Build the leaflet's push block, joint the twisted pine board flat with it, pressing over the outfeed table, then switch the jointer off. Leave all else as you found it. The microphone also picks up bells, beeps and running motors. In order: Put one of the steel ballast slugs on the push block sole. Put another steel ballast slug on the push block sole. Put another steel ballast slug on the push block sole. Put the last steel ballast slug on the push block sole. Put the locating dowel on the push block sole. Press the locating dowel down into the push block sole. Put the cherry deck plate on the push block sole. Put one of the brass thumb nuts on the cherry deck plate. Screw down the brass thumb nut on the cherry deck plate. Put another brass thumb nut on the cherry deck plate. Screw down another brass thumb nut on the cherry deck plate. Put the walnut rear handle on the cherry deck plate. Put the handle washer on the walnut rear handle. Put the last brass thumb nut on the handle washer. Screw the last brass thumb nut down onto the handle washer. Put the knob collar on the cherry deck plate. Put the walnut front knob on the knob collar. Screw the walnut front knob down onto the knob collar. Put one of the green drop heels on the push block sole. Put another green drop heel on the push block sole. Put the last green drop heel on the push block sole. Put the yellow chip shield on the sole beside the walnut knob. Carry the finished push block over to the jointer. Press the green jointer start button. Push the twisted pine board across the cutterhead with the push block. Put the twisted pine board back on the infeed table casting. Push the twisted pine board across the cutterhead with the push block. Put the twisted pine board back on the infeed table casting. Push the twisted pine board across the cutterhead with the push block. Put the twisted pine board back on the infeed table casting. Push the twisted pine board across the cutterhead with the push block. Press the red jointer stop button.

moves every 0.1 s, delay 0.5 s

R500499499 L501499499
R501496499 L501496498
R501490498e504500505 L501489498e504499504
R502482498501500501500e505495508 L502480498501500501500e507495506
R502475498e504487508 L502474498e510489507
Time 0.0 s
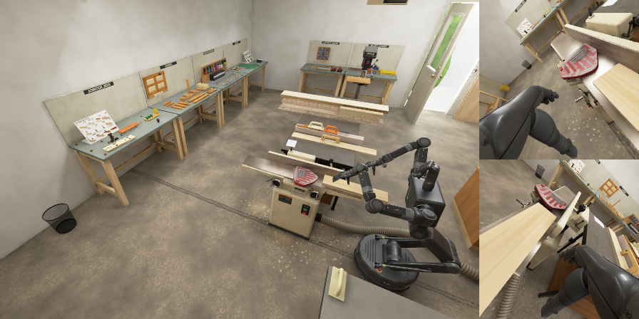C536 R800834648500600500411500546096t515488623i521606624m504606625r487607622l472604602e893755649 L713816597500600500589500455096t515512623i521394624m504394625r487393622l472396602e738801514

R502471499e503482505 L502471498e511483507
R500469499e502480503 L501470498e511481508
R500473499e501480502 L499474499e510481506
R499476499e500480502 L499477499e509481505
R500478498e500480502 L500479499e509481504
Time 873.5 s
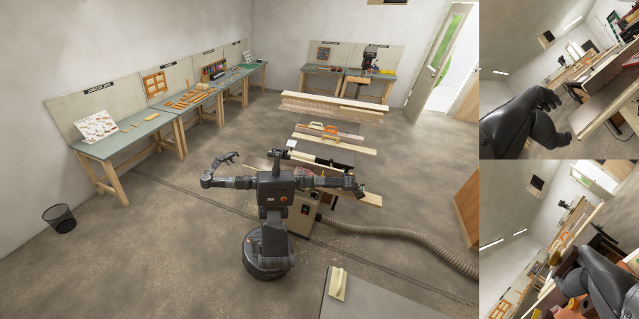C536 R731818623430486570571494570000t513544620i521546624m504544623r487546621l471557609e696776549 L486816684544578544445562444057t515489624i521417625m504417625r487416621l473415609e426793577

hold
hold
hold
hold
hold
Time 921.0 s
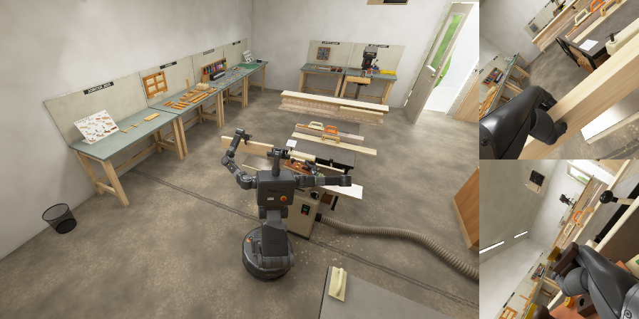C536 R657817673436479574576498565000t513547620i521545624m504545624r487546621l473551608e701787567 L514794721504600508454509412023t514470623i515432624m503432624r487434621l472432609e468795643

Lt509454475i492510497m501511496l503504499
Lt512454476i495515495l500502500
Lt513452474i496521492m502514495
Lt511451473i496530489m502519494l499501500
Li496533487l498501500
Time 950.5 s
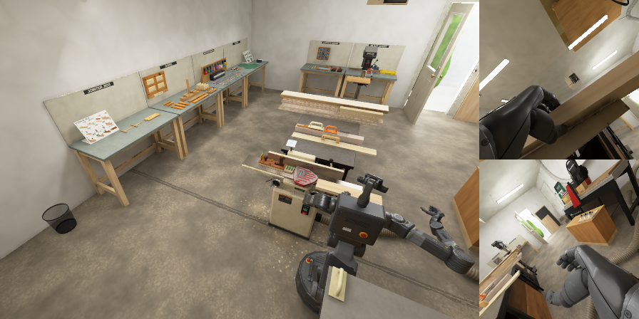C536 R843814520490520598599500510057t515511625i521583626m504583626r488584622l472585609e792787404 L741861600545521587490598481024t512474624i519435625m504435626r486435622l472438609e645852577

hold
hold
hold
Lt511446467r501507498l499503500
hold
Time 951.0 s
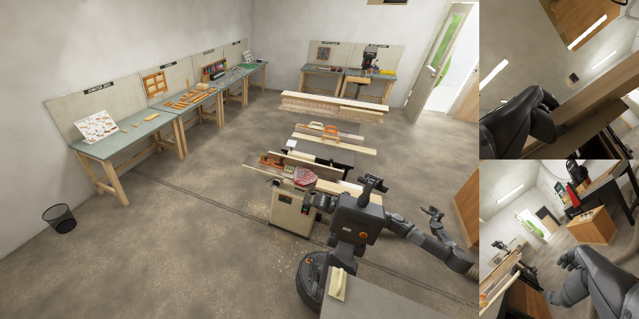C536 R843814521490520598599500510057t515511625i521583626m504583626r488584622l472585609e792787404 L741862600545522587489598481024t512474624i518435625m504434626r486435621l471438609e645851577

hold
L499498501500500500500l499502499
hold
hold
Lt511446467i501529487l499503500
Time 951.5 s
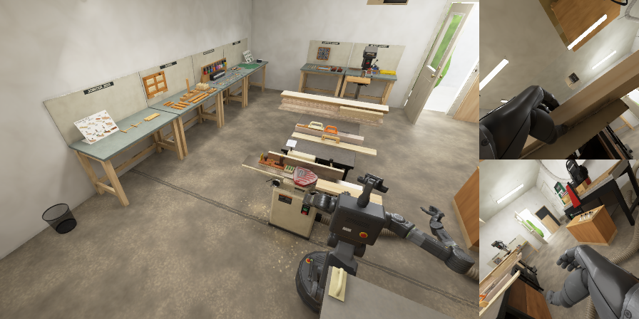C536 R843814520490519598599500510057t515511625i521583626m504583626r488584622l472585609e792787404 L741862600545522587489598481024t512474624i518435625m504434626r486435621l471438609e645851577

L499498500500500500500
hold
Li498528488l500502500
hold
L500500501t508448471i498525490m500512495
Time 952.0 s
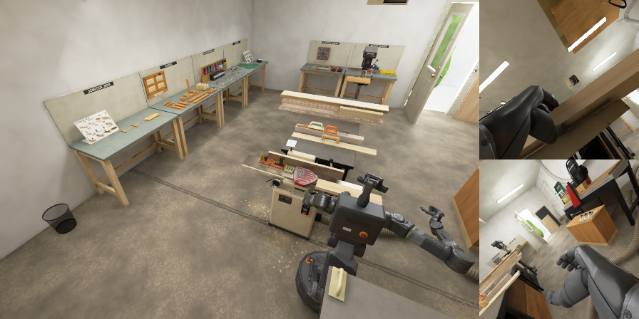C536 R843814521490520598599500510057t515511625i521583626m504583626r488584622l472585609e792787404 L741861600545520587489598483024t513474624i519435625m504435626r486436621l471438609e645851578

Lt504474492i500512497m500506498r500503499l501501500
Lt501500500i502500500m501500500r501500500l501500500
Lt500501500i501499500m500499500r500499500l500499500
Lt500500499i501498500m500498500r500498500l499498500
Lt500498499i501497500m500497500r500497500l499497500
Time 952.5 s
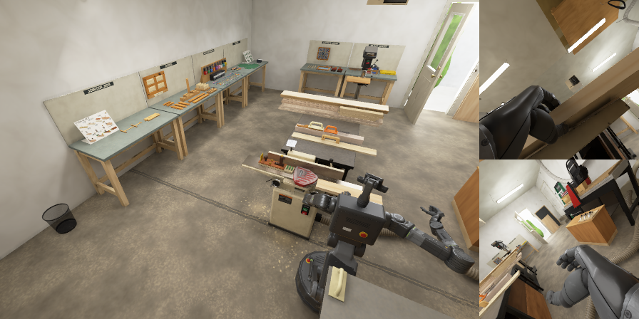C536 R843814521490520598599500510057t515511625i521583626m504583626r488584622l472585609e792787404 L741861600545519587488598485024t515474625i520435625m504435626r486436621l470438610e645851578

Lt500499499i500496500m500496500r500495500l500495500
Lt500503499i500491500m500492500r500491500l501487499
Lt500507499i499486500m500487499r500486500l500486500
Lt501510499i499485500m500487499r501486500l501485500
Lt500507500i499491500r501491500l502491500
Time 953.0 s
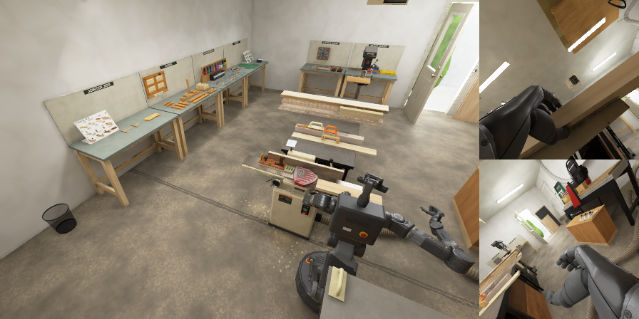C536 R843814521490520598599500510057t515511625i521583626m504583626r488584622l472585609e792787404 L741861600545520587489598484032t515481625i522434625m504434626r486435621l470437610e645851577

Lt500502500i500498500l502494499
Li500501500
Ll500498500
hold
hold
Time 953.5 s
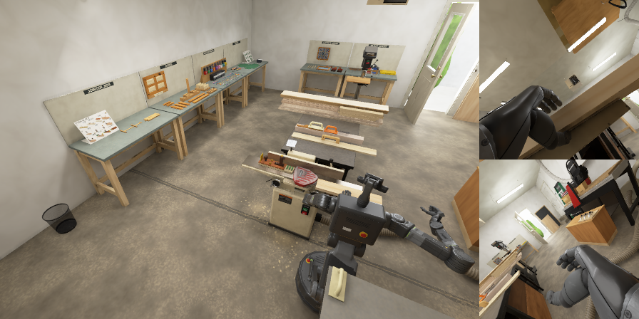C536 R843814521490520598599500510057t515511625i521583626m504583626r488584622l472585609e792787404 L741861600545520587489598484056t515490624i521417625m504419625r487419621l471419610e645851578

hold
hold
L500501501
L501501502
hold
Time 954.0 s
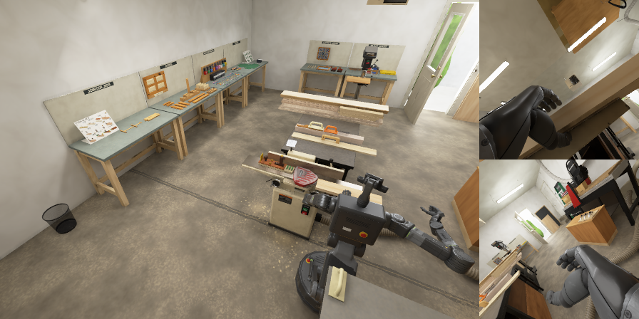C536 R843814521490520598599500510057t515511625i521583626m504583626r488584622l472585609e792787404 L741861600545520587489598484058t515490624i521417625m504417625r487417621l473414609e645851578

L500500502
hold
hold
hold
hold
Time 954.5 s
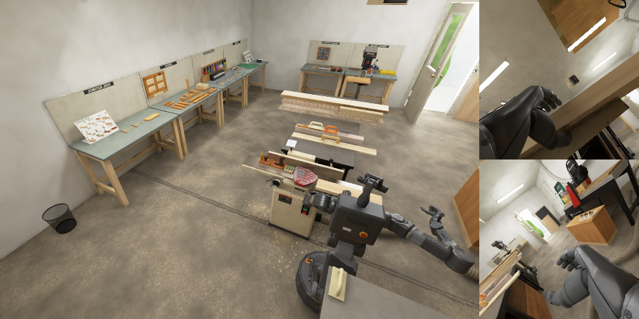C536 R843814521490520598599500510057t515511625i521583626m504583626r488584622l472585609e792787404 L742861600545520587489598484058t515490624i521417625m504417625r487417621l473414609e645851577

hold
hold
hold
hold
L496503496499500499500
